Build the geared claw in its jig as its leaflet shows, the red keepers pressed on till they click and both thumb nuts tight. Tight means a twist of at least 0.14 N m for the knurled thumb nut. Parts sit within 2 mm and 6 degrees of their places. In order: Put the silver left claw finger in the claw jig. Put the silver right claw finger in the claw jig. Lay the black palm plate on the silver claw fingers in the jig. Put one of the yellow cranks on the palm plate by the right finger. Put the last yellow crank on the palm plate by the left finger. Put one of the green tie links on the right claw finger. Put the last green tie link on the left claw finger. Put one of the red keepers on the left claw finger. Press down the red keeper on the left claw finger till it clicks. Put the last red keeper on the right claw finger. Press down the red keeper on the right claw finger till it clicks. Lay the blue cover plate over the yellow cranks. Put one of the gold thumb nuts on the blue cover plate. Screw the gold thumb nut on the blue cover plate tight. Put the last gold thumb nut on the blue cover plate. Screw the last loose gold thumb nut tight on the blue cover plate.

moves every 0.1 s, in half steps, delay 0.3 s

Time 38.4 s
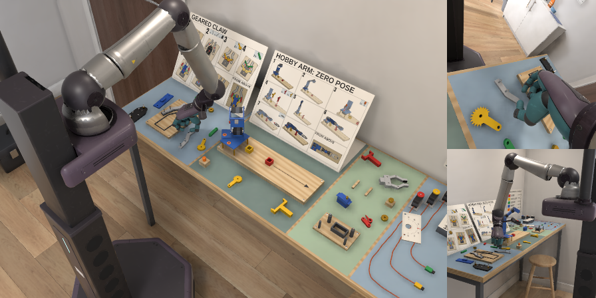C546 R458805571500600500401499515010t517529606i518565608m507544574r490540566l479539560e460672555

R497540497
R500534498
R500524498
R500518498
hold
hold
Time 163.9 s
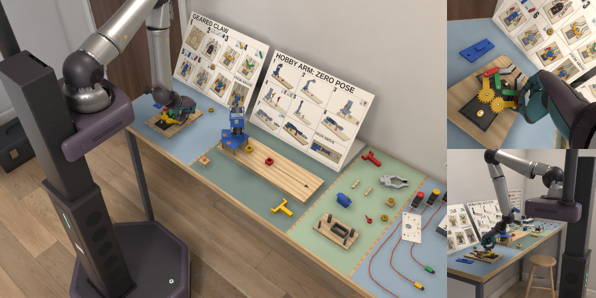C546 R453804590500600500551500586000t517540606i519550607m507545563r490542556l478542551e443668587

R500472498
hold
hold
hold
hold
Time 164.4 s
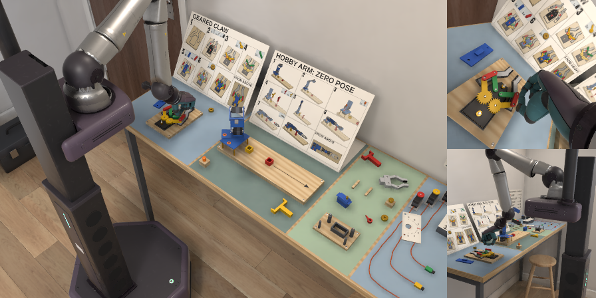C546 R453798590500600500550500586000t517540606i519550607m507545563r490542556l478542551e442662586

R489490515t501508496i501494496m500500501r500500501
R477482534500506500500t501500498i500503498m500501503r500500503l500499501
R463482560502530500500t500491501i498512500m500499508r500498508l500499505
R455488572500558500500t500489500i498515501m499498509l501498505
R453494572500578500500t500489502m499499507r500499503l500499504
R457496561500588500500t500494500m500499504r500500502e335492557
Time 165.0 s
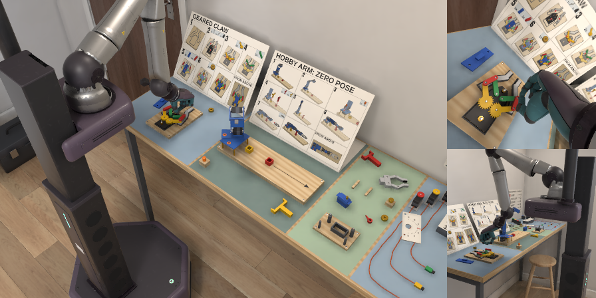C546 R451796593500600500552500585000t517540605i519552606m507545565r490542558l478541552e440660586

R464498547500584500500t500498500m500500502r500500502l500500502e334498547
R470498538500574500500
R477498532500564500500r500500502
R479498532501560498500l500500501e420506508
R479500532501560498500l500500501e490502500
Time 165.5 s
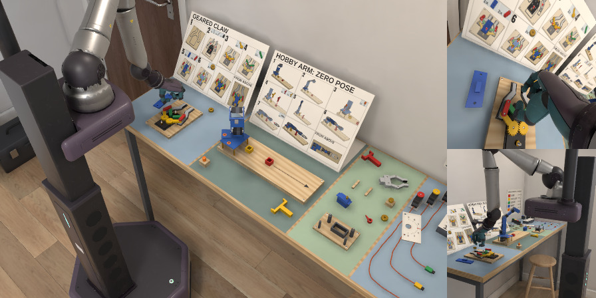C546 R442795607500600500589500545011t517528606i517566608m506543574r490541565l478540557e412657596

R476500530500564500500e554500496
R477502532499570502500e577508496
R472504539499580502500l501499501e572526502
R464512547500588500500
R461528552500584500500
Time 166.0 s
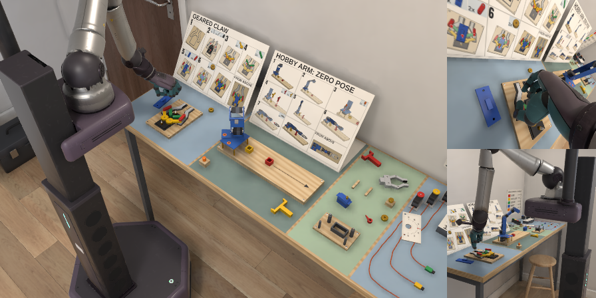C546 R437795614501600501600499501011t517529606i517566608m506543574r490541566l478540559e400657597

R465542545499568502500
R478550528499542502500
R491544512500520502500
hold
R500510498
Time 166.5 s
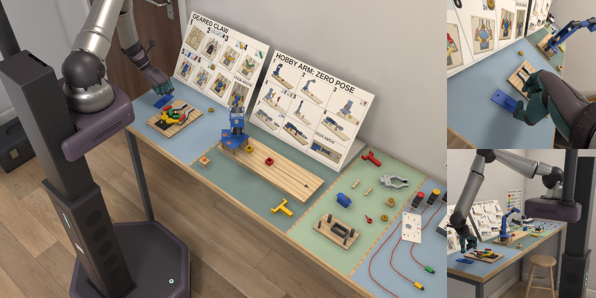C546 R430800624500600500585500447011t517529606i517566608m506543574r490540566l479539560e411667600

hold
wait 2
R500506498
R500514498
R500526498
R500532498
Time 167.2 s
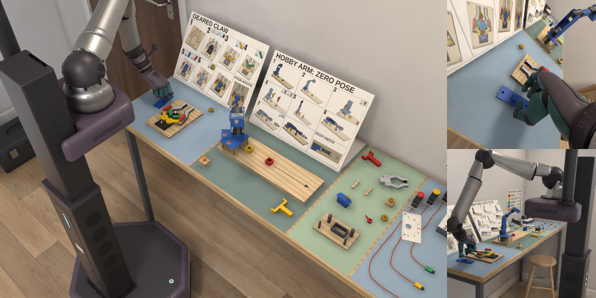C546 R429805625500600500582500442011t517529606i517566608m506543574r490540566l479539560e412674601

R500528498
R499520496
R500510498
hold
hold
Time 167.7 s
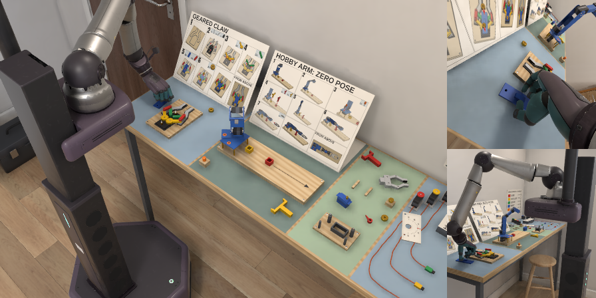C546 R429810625500600500582500442011t517529606i517566608m506543574r490540566l479539560e412679602

hold
Rt500505500i500495500
hold
hold
Ri500495500
Rt500497500
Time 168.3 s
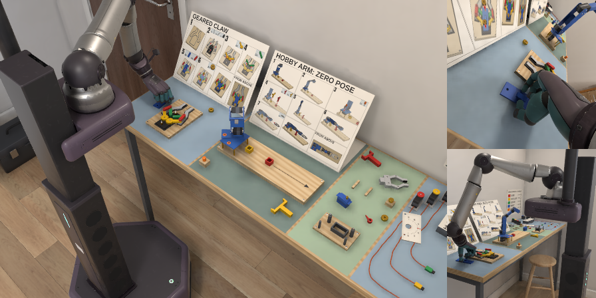C546 R429812625500600500582500442008t517531606i518564608m506543574r490540566l479539560e412680602

Rt500496500i500495500
Ri500495500
Ri500495500
R499498496i500495500
Rt500501500i500500499
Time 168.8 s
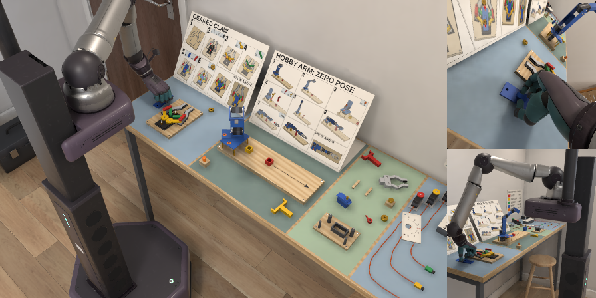C546 R429812625500600500582500442005t517530606i518557608m506543574r490540566l479539560e412680602

Rt500504499i500499499m500500499r500500499l500500499
Rt501506498i501497498m500500497r500500497l500500497
Rt501506497i501495497
Ri501494497m500500497r500500497l501500497
Rt500503498m500500497r500500497l501501497
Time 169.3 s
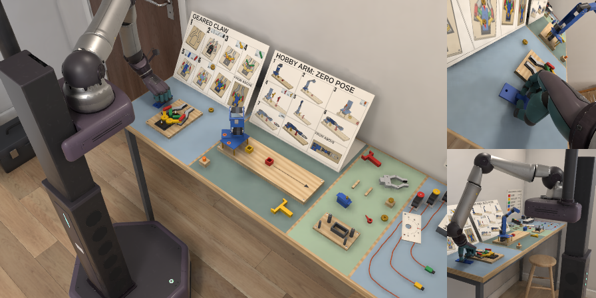C546 R429812625500600500582500442003t517531606i519555608m506543573r490540566l479539559e412680602

Rm500500497
R500496498m500500497r500500497l500500498
R500492498m500500497r499500497l500500498
R500484498
R501476498m500500497r500501497l500501498
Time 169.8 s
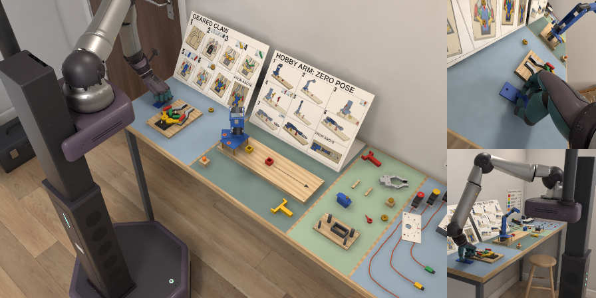C546 R429811625500600500582500442002t518533607i519556608m506543568r491540561l479540554e412680602

R501470498
R501470498e495476497
R500476498t499502498m500501499r499501499l500501499
R500484498
hold
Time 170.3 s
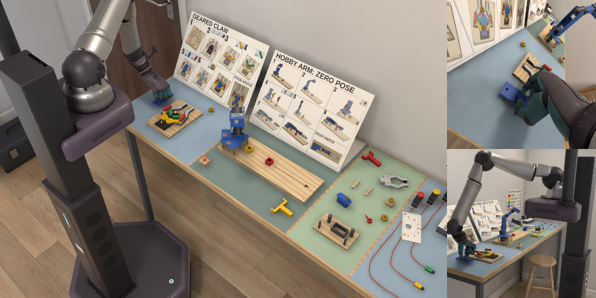C546 R429808625500600500582500442002t518533607i519556608m506543564r490541557l479540552e412677602

Rm500501499r500502499l500501500
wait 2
R501474494
R504454483500502500500
R513440450500506500500
R520448409500510500500
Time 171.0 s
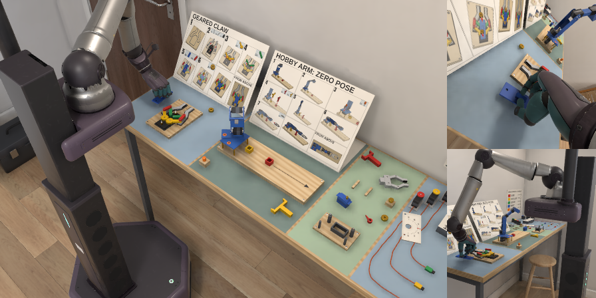C546 R429805625500600500582500442003t518533606i519556608m506545563r490543556l478542551e412674601

R527466379500514500500e516438474
R530484366500516500500e515454478
R530500372500516500500e513472485
R525508387500512500500
R518518420
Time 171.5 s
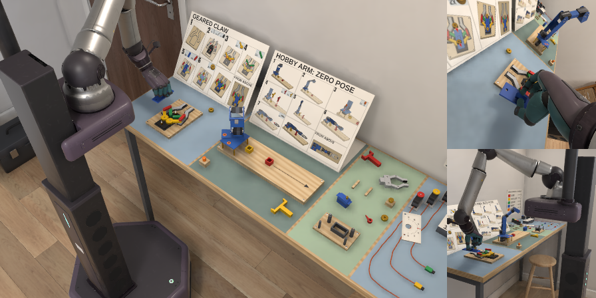C546 R432796613500600500579500439003t518533606i519556608m506545563r490543556l478542551e414662597

R511522450498504500500
R505520476
hold
hold
hold
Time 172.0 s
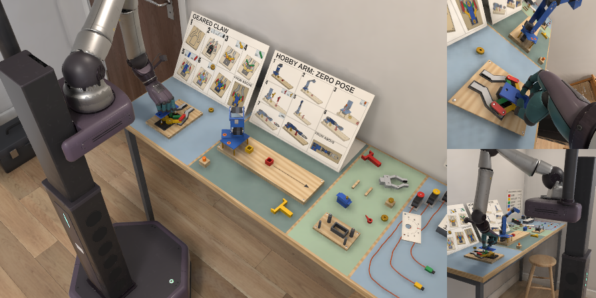C546 R438798592500600501574500433003t518533606i518556608m506545563r490543556l478542551e416659596

R503498495500498500500i502492495
R504500493
R504502493
R503504495
hold
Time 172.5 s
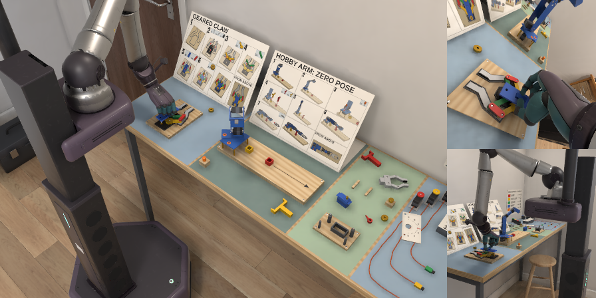C546 R438800591500600500574500433002t518533606i519556608m506545563r490543556l478542551e417661596

R500502498
hold
R499500496502498500500
hold
hold
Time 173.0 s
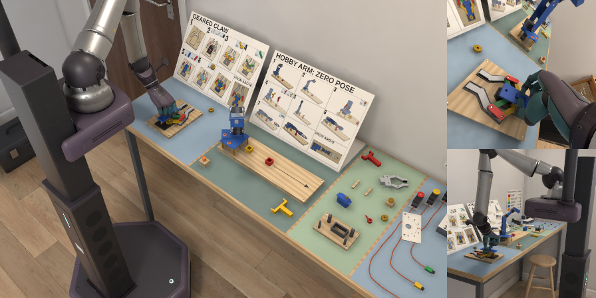C546 R439800590500600500574500433002t518533606i520556608m506545563r490543556l478542551e417662596

R500498498500500500500
hold
hold
R500498498500506500500
R498498499500510500500
hold
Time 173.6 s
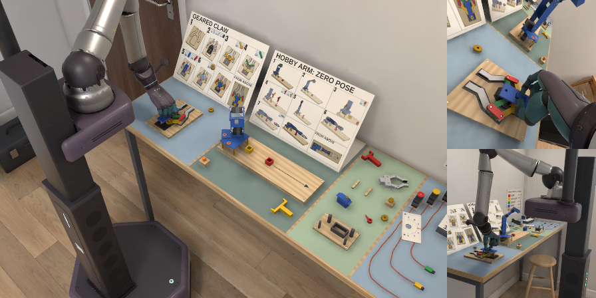C546 R439800590500600500575500433002t518533606i520556608m506545563r490543556l478542551e417662596

hold
hold
R501500498
R503502497
R503506497
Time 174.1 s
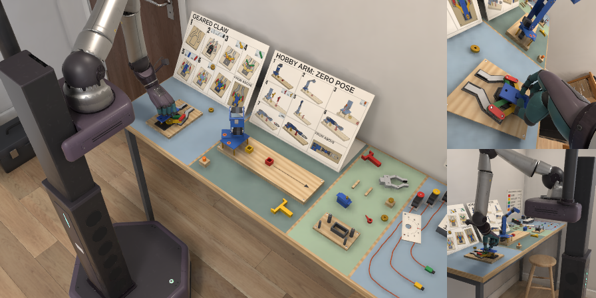C546 R438800590500600500572500430002t518533606i520556608m506545563r490543556l478542551e418662596

R501510498
R500512498
R500512498
R500512498
R501512498
hold
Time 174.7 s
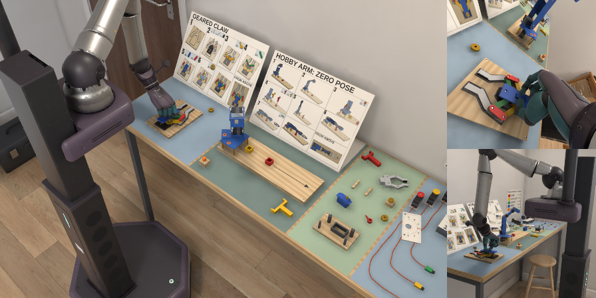C546 R439802590500600500572500430002t518533606i520556608m506545563r490543556l478542551e418663597

hold
hold
hold
Rt499501500i500494496
Rt500501499i500497498
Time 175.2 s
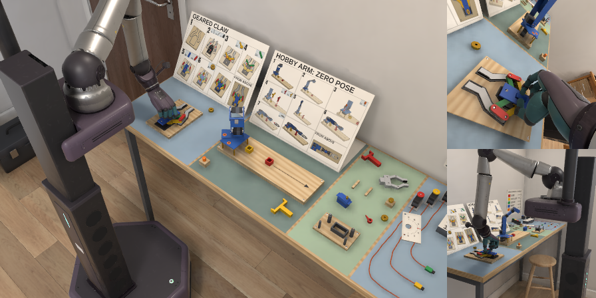C546 R439804591500600500572500430002t518533606i520556608m506545563r490543556l478542551e418665597

Rt500499500i500501500
Rt501497500i501503500
Rt500495500i500505500
Rt500494500i499509500m500499504r500498503l501498502
Rt500498500i499506500m500498507r500499503l500499503
Rt500501500i499503500m500499508r500498506l501498506
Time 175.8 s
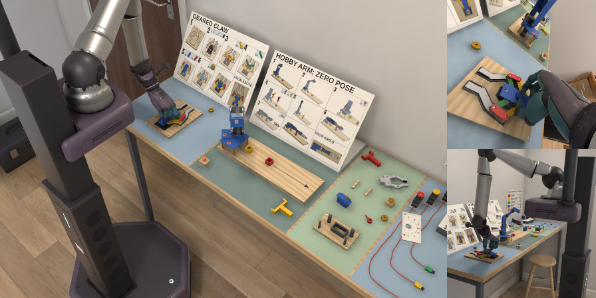C546 R439804591500600500572500430005t518532607i519557608m506545563r490543556l478542551e418665597

Rm500500506r500499503l500499504
Rm500500505r500500502
Rr500500502l500500502
R499496496
R499492496r500500502
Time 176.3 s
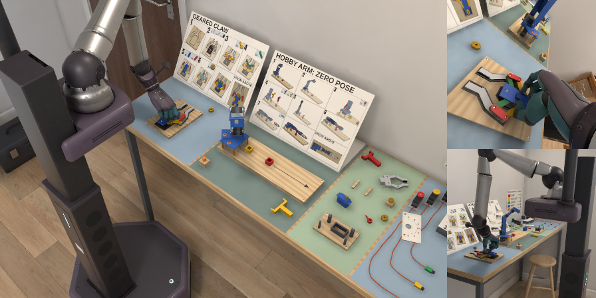C546 R439804591500600500572500430011t518528607i518565608m506544571r490541561l479540556e418665597

R500484498r500500502l500500501
R500476498r500500502
R500470498500502500500l501500501
R499466496r500499501
R500466498r500499501l501499501
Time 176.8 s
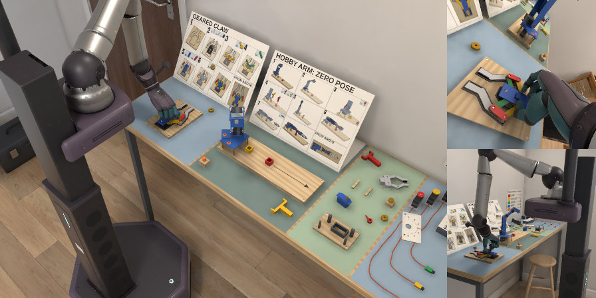C546 R439803591500600500572500430010t518529607i518565608m506543574r490541564l478540558e418664597

R500468498e493470489
R500476498e494478493
hold
hold
hold
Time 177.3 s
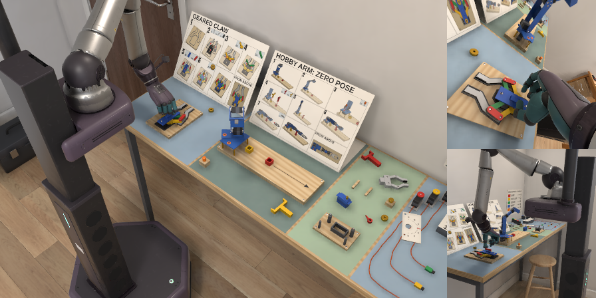C546 R439796590500600500571500430010t518529607i518565608m506543574r490540566l479539560e419658594

hold
Rt500499503i499503504m500500503
Rt500490511i499514513m499502517
Rt500475517i501529517m498521540
Rt499465513i503531511m499545546
Rt500473506i505522503m501554532
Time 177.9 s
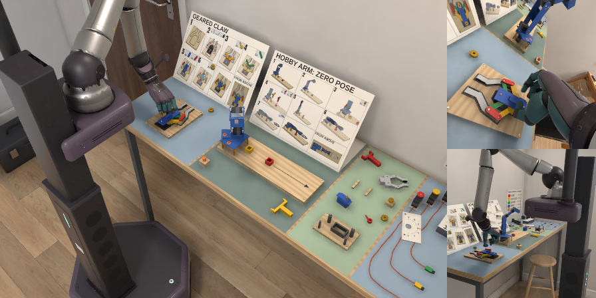C546 R439795591500600500571500430012t518528608i517567611m506543576r490540566l479539560e418657594

Rt498483500i505509500m502537513
Rt498493499i504506499m501523501
Rt498496499
hold
R501498498t500504501i500497501m500498499
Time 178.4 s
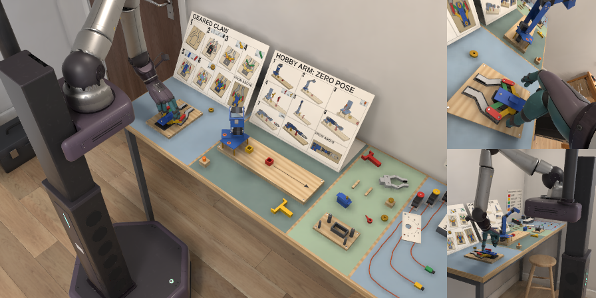C546 R439795591500600500571500430095t516490624i522603625m506598627r490540566l479539560e418657594

R515486503500496500500t500512502i500488501m500489500
R533472509500492500500t500512501m500489500
R555468514500466500500t500512500i500490499m500488500
R568478519502434500500t500509499i500491499m500489499
R565488516502412500500t500511500i500489500m500488500
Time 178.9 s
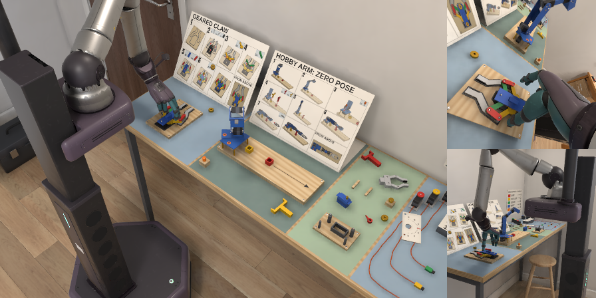C546 R440794591500600500572500430087t515496625i524596626m506598626r490540566l479539560e418656594

R551494515502410500500t500513500i500487500m500488500e434496515
R538496512500416500500t500512500i500488500m500488500e423506522
R531498509500422498500t500510500i500489500m500489500e435514521
R526498504500428498500t500507500i500495500m500495500e483510508
R525500502500432500500t500502500i500497500m500496500e539502493
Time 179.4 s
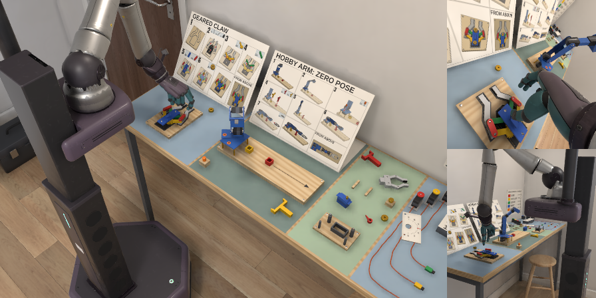C546 R452790595500600501596500473051t515514625i524579625m506580625r490540566l479539560e415652592

R526500504500430502500t500499500m501500500e592494472
R528500508500420502500t500505499i500496499m500496499r500500499l500500499
R529500510502410501500t500502500i500499500m500499500r500501500l500501500
R532498513502400501500t500507499i500497500m500496499r500500499l500501499
R532498513502396501500t500499500i500501500m500501500r500500501l500500501
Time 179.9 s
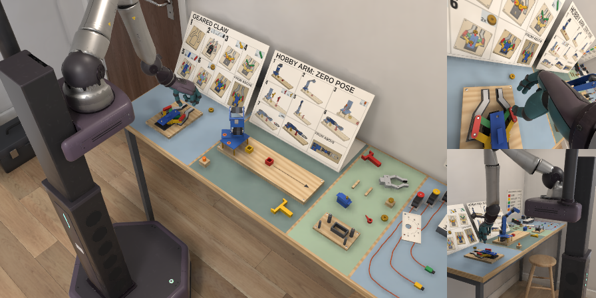C546 R458790597500600499597500526036t515520624i524571625m506572625r490540566l479539560e414653593

R532498513502394501500i500501500
R531498511502398501500m500502501
R531498509502406501500e603504404
R530498507502412500500
R528500508502418500500e566514431
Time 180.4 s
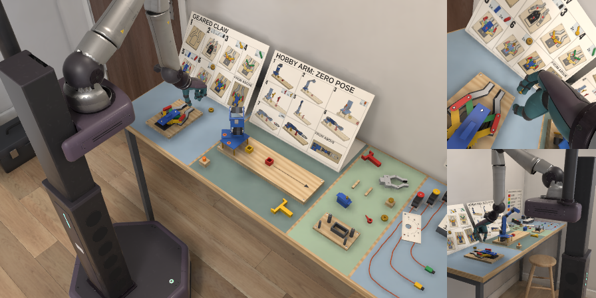C546 R465790601500600499555501584032t515523624i524570625m506570625r490540566l479539560e442651580

R531502509502418500500e535522473
R531502509502418500500e509532512
R533504511500412500500e496542536
R534510513500404500500
R538520514498398500500
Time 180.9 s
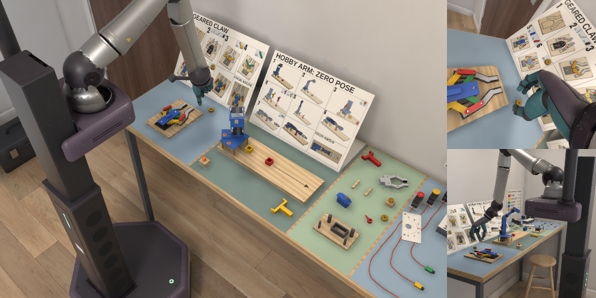C546 R471790603501600500494500600033t515523624i524570625m506571625r490540566l479539560e459653564

R540538511498400500500
R532548507498422500500
R519552502498452500500
R506540499
R500524498
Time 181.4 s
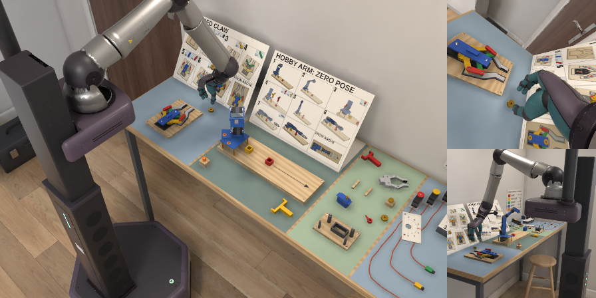C546 R479795607500600500430500572033t515523624i524570625m506571625r490540566l479539560e458666573

hold
R500500500
hold
hold
R500502498
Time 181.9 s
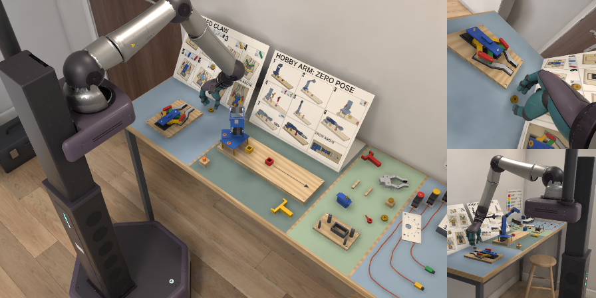C546 R481802607500600500421500561033t515523624i524570625m506571625r490540566l479539560e460677576

R498508500
R498518500
R498528500
R498530499
R500524498
R500514498
hold
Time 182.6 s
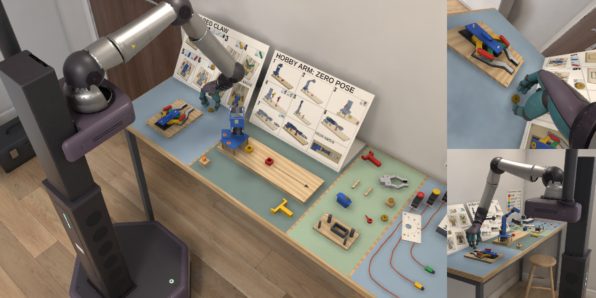C546 R481805607500600500421500561033t515523624i524570625m506571625r490540566l479539560e460679576

R500502498
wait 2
Rt500501500m500498500
Rt500504500i500496500m500495500
Rm500495500
Rt500504500i500496500m500494500
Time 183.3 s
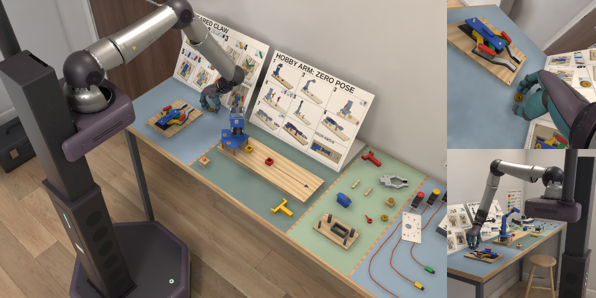C546 R481808608500600500421500561033t515523624i524570625m506571625r490540566l479539560e460682576

Rt500503500i500496500m500494500
Rt499503500i500496500m500494499
Rt499503500i500496500m500494499
Rt500504500i500496500m500495500
Rt500499500i500496500m500501500
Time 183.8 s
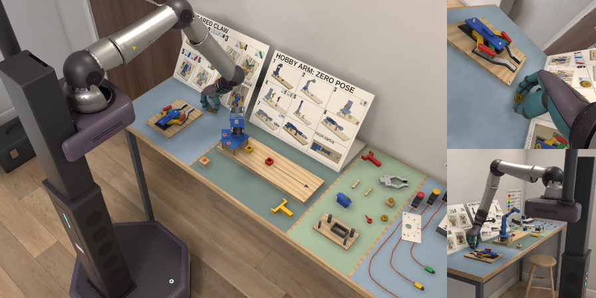C546 R481808607500600500421500561021t516528624i524565625m506563626r490540566l479539560e460682576

Ri500495500m500501500
Rt500503500i500499500m500497499l500500499
Rt501509498i499499499m500495499r500500498l500500498
Rr500500497l501500497
Rt501507498r500500497
